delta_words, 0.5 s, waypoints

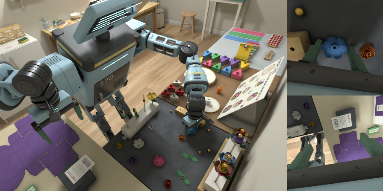R -297 455 346, 0 100 0, -65 0 -76, 110. L 207 801 558, 1 100 0, -83 1 -56, 61. Base. Camera 819, -5 68 73, 100 7 0

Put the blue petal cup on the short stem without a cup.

R right 0 tipaway 0 L up 1 away 1 tipaway 0 close 6 B500500500
